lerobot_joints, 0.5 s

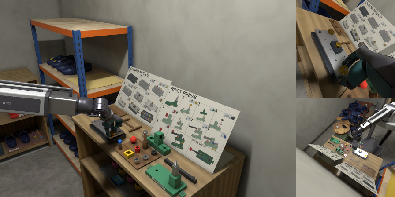R joints 21 78 88 36 -61 -70, 650 -118 59, 0 0 -100, 80 60 0, 34, tips 15 20 122, 24 69 123, 6 70 123, -9 31 78, -19 32 71. Torso joints 696. Base. Camera 252 -1070 704, 50 76 -40, 84 -55 1
{"j1.pos": 20.8, "j2.pos": 78.0, "j3.pos": 88.3, "j4.pos": 35.6, "j5.pos": -61.2, "j6.pos": -70.3, "grip.pos": 37, "thumb_x.pos": 15.3, "thumb_y.pos": 20.2, "thumb_z.pos": 121.7, "index_x.pos": 24.0, "index_y.pos": 68.9, "index_z.pos": 123.1, "middle_x.pos": 5.9, "middle_y.pos": 69.7, "middle_z.pos": 122.9, "ring_x.pos": -8.6, "ring_y.pos": 31.5, "ring_z.pos": 78.4, "little_x.pos": -18.6, "little_y.pos": 32.2, "little_z.pos": 70.8, "t1.pos": 696.3, "forward.pos": 0.0, "left.pos": 0.0, "turn_left.pos": 0.0}

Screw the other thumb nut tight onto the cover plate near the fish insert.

{"j1.pos": 20.8, "j2.pos": 78.0, "j3.pos": 88.2, "j4.pos": 35.6, "j5.pos": -61.2, "j6.pos": -70.3, "grip.pos": 28, "thumb_x.pos": 15.4, "thumb_y.pos": 28.6, "thumb_z.pos": 121.8, "index_x.pos": 24.0, "index_y.pos": 67.9, "index_z.pos": 123.1, "middle_x.pos": 5.9, "middle_y.pos": 70.7, "middle_z.pos": 122.9, "ring_x.pos": -8.6, "ring_y.pos": 31.2, "ring_z.pos": 77.5, "little_x.pos": -18.3, "little_y.pos": 32.3, "little_z.pos": 71.1, "t1.pos": 696.3, "forward.pos": 0.0, "left.pos": 0.0, "turn_left.pos": 0.0}
